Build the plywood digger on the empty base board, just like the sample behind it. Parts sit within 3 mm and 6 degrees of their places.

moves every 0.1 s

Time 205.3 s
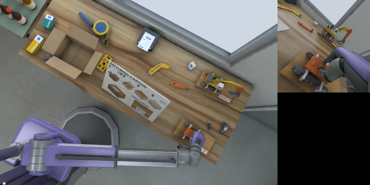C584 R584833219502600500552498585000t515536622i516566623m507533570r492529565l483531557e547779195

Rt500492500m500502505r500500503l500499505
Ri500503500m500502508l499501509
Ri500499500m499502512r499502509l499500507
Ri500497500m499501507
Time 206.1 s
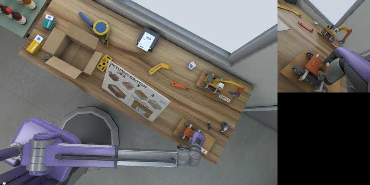C584 R584833219502600500552498585009t515528622i515568623m506536585r491531578l482532569e547779195

R499498501m500501502l500501502
R499493501
R499487500i500498500
R499482500t500502500i501495500r500499499l501500500
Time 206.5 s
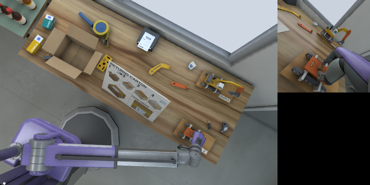C584 R584830219502600500552498585008t515528622i515567623m506536586r491532579l482533571e547777195

R498478501501500499500t500507498i501490498m500499497r500499496l501499497
R497477502502499494500t500499500i500499500m500500501r500500499l501500500
R495480502502498489500t500499501i500503501m500500501l500500501
R494482504502498485500i499505501
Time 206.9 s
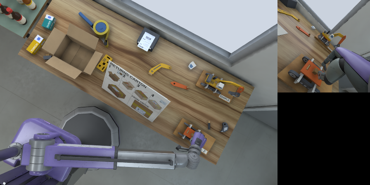C584 R584821220513599503550491586006t515529622i516564623m506536587r491532578l482532570e543771194

R493483506503498483500
R493485507503497482500
R492487508502497482500
R492487511501499481500
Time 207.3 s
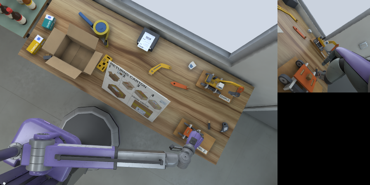C584 R582815223537592507543476587006t515529622i515565623m506536587r491532578l482532570e531771195

R490487514501499481500
R488485518500499482500
R486483523500499484500
R483480532500498489500
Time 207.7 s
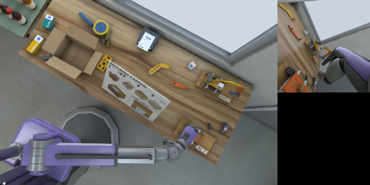C584 R578809231558581508535466588006t515529622i515566623m506536587r491532578l482532570e518772201

R482478537500496495500
R482478538500494500500
R483481535501494504500
R487486528501495503500
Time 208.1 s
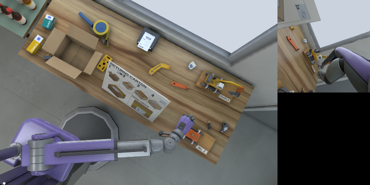C584 R570800247557581512528466590006t515529622i515566623m506536587r491532578l482532570e512765211

R491491519
R495495509500498500500
hold
hold
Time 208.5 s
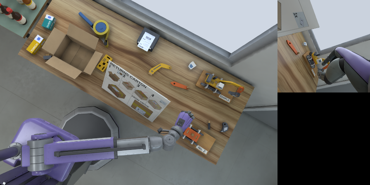C584 R569799250557581514526466590006t515529622i515566623m506536587r491532578l482532570e511763215

hold
hold
hold
B497504500
B491512500
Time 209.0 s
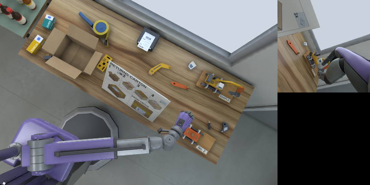C584 R568799250556581514526466590006t515529622i515566623m506536587r491532578l482532570e510763215

B484520500
B478528499
B472535499
B468542499
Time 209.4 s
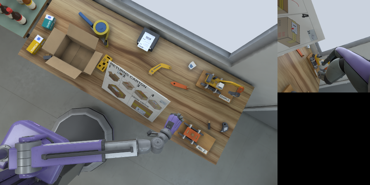C584 R551799246557581514526466590006t515529622i515566623m506536587r491532578l482532570e496763211

B464546499
B461550499
B459552500
B458553499
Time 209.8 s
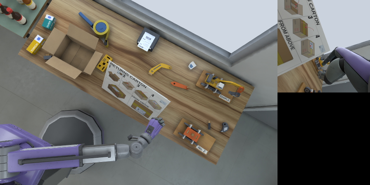C584 R525799240557581514527466590006t515529622i515566623m506536587r491532578l482532570e471763206

B459553499
B461551499
B463548499
B466544499
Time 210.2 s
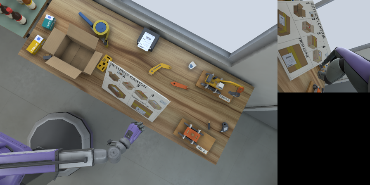C584 R498798234557581513527466590006t515529622i515566623m506536587r491532578l482532570e443763200

R500500500 B471537500
B476530500
B481523500
B488515499
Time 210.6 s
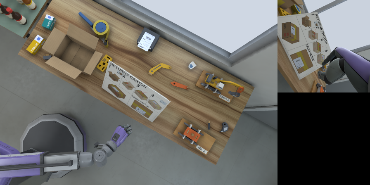C584 R483798231557581513527466590006t515529622i515566623m506536587r491532578l482532570e426763196

B495507500
hold
hold
hold
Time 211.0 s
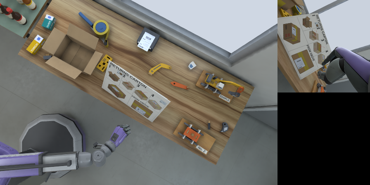C584 R482799231557581513527466590006t515529622i515566623m506536587r491532578l482532570e424763196

hold
R493503504500499500500
R486508509500498500500
R477515516500497500500
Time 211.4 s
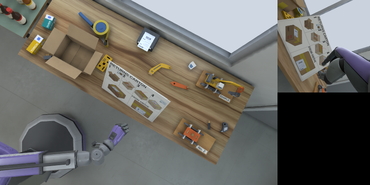C584 R479801233557581514525466591006t515529622i515566623m506536587r491532578l482532570e422765197

R470520522500497501500
R465524526500496502500
R462526528500495503500
R461526528500495503500
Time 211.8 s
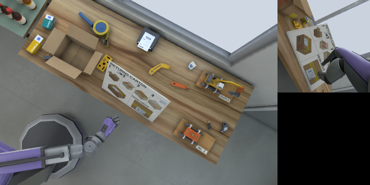C584 R464812244553583518521467592006t515529622i515566623m506536587r491532578l482532570e412772204

R461526528500494503500
R461526528500494502500
R462526529501494501500
R462526530501493501500
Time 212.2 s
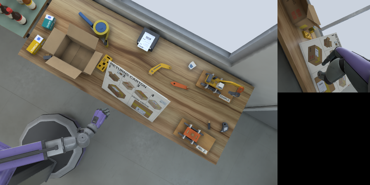C584 R448823256550584522514467593006t515529622i515566623m506536587r491532578l482532570e400781212

R463527530501493500500
R463527531501493499500
R464526532501493498500
R465526533501493497500
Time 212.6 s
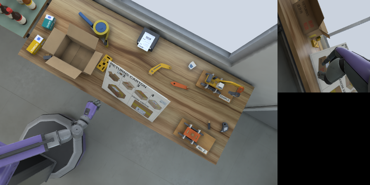C584 R433834270550582528504466594006t515529622i515566623m506536587r491532578l482532570e389790220

R466526534501493496500
R469525537501493494500
R473523539502494493500
R482519538502495493500
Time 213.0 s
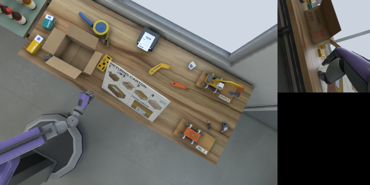C584 R420844286554577534493464593006t515529622i515566623m506536587r491532578l482532570e380801230

R493514536501496494500
R506507537500497496500
R516502539
R524499543501500499500
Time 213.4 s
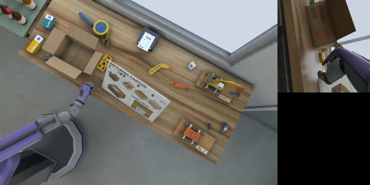C584 R424847302557574536488465593006t515529622i515566623m506536587r491532578l482532570e382806243

R526499546
R525499543
R522498539
R518498531
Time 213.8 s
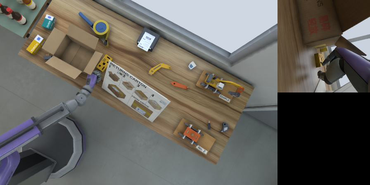C584 R433847319557574536488464593006t515529622i515566623m506536587r491532578l482532570e392807260

R513498522
R508498512
R503498505
hold
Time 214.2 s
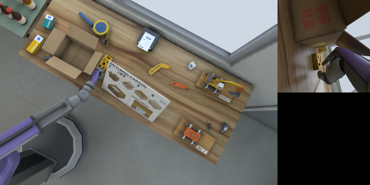C584 R436847324557573536488464593006t515529622i515566623m506536587r491532578l482532570e396808266

R500499500
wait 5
R500500499
hold
hold
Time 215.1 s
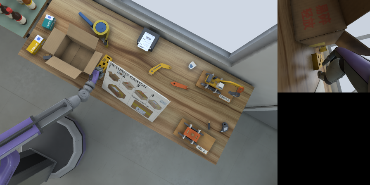C584 R437847324558573536488464593006t515529622i515566623m506536587r491532578l482532570e396808266

R500499499
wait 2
R500500499
R499502500
R499503500
R499504500500499501500
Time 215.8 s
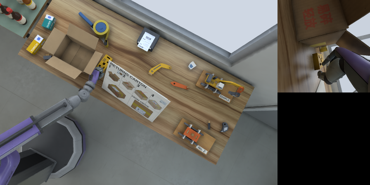C584 R436848324558573536488464593006t515529622i515566623m506536587r491532578l482532570e396809266

R500503500
R500502500500500500500
R500502499
R499502499
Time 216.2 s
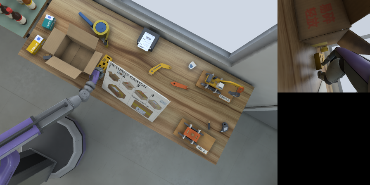C584 R436850324557574536487464593006t515529622i515566623m506536587r491532578l482532570e396810266

R500501500
R500502500
hold
R500499500
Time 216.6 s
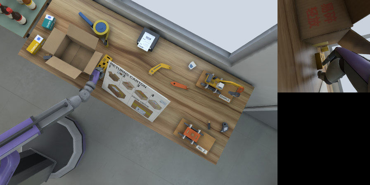C584 R436850324557574536488464592007t515529622i515566623m506536587r491532578l482532570e396811266

R500499500
hold
Ri500501500
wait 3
R499500498
R498500496
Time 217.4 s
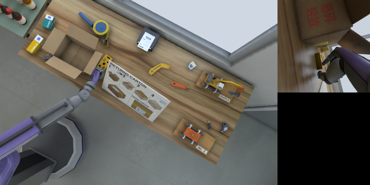C584 R436850324557574536488464592007t515529622i515566623m506536587r491532578l482532570e396811266

R496500494
R494500491i500499500
R493500488i500498500
R493500487
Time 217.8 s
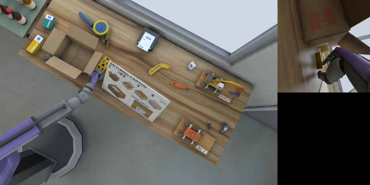C584 R434850321557574536487464592008t515529622i515568623m506536587r491532578l482532570e394811263

R494500487
R494500487i501497500
R493500488
R493500488
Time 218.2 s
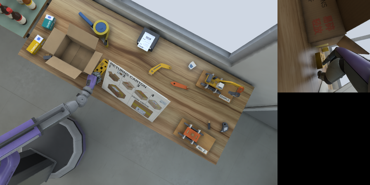C584 R432850316557574537487464592008t515529622i515568623m506536587r491532578l482532570e391810258

R493500488i501496500
R494500488
R494500488
R493501488
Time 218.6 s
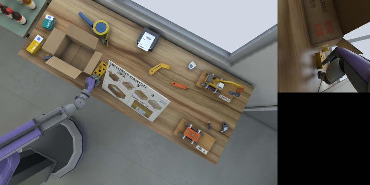C584 R429850311557574537487464592007t515529622i515567623m506536587r491532578l482532570e389810254

R493501488
R493500488i500496500
R494500488
R494500488
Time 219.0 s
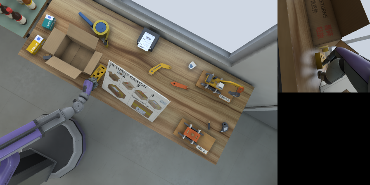C584 R426850306557574537487464592007t515529622i515566623m506536587r491532578l482532570e386810249

R494501488
R493500488
R493500488
R493501487
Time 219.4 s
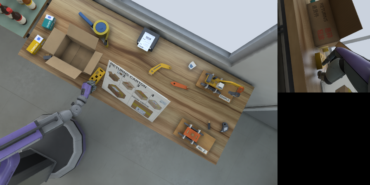C584 R423850301557574537487464592006t515529622i515565623m506536587r491532578l482532570e383809245

R494501487
R494500488
R494500488
R493501488
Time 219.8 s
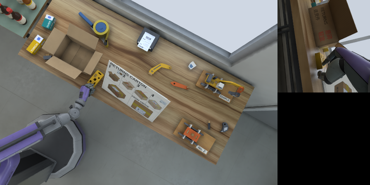C584 R421850296557574537487464592006t515529622i515566623m506536587r491532578l482532570e380809240

R493500488i500498500
R494500488
R494500488
R494501488
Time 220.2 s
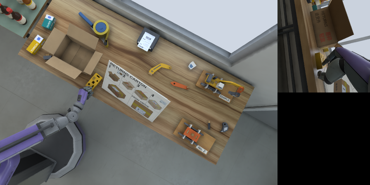C584 R418850291557574537487464592007t515529622i515566623m506536587r491532578l482532570e377809236

R493501488
R493500488
R495500491
hold
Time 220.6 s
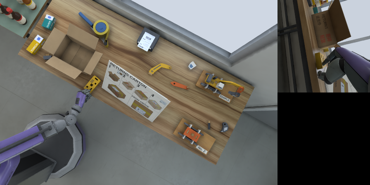C584 R415850287557574537488464592007t515529622i515566623m506536587r491532578l482532570e375808232

hold
R500499500
R500494500
R499489501t500499500i500499500
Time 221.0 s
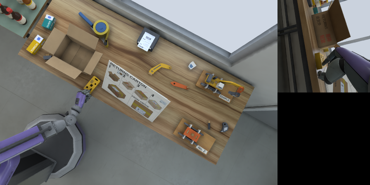C584 R415850287557574536488464592006t515529622i515565623m506536587r491532578l482532570e375807232

R499486501499497499500t500495500i500505500
R500486502498493497500t500492500i500509501
R502488505496487495500t500490500i500512500
R502490510495482494500t500489500i500512500
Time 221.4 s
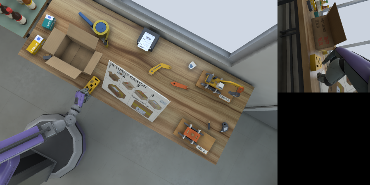C584 R415844288556573540477468592018t515522622i515573623m506536587r491532578l482532570e377802232

R503493513493478494500t500489500i500512500
R503495514491477494500t500488500i500511499
R504498514489477495500t500490500i500509499
R504500514488478496500
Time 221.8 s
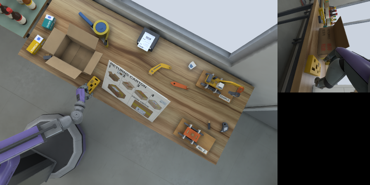C584 R416842294549574547446482583038t515508622i515587623m506536587r491532578l482532570e389798238

R504503513488479497500
R504504512488481498500
R503506510489485499500
R503506507492489500500
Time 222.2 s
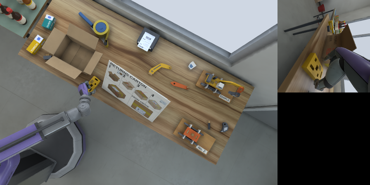C584 R417844299539580546426497567042t515505622i515589622m506536587r491532578l482532570e400794248

R501504503495494500500
R500501501
hold
hold
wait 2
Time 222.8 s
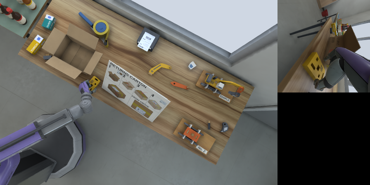C584 R417846300536582544422500563042t515505622i515589622m506536587r491532578l482532570e402794251

hold
R501504501
R502508502
R502510502500499501500
R501509501
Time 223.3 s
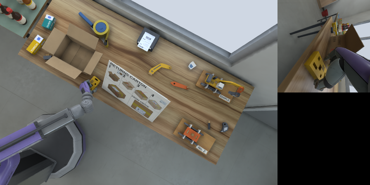C584 R418849301536582544422500562042t515505622i515589622m506536587r491532578l482532570e404797251

R501508501500500500500
R501507501
R501504501
hold
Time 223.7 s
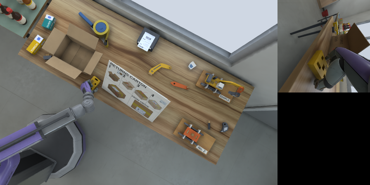C584 R419852301535582544422500563042t515505622i515589622m506536587r491532578l482532570e404800252

hold
Rt500505500i500497501
Rt500506500i500495501
hold
Rt500502499i500495500
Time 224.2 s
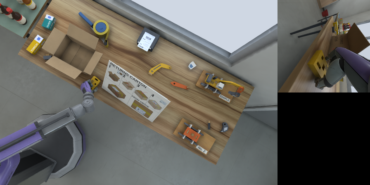C584 R419852301535582544422500562035t515510622i516585623m506536587r491532578l482532570e404799252

Ri499495500
Rt500499500i499500500
Rt500503500i500495500m500500499r500499499l501500500
Rt501508500i501489500m500498496r500499496l501500497
Rt501515498i502482499l502499496
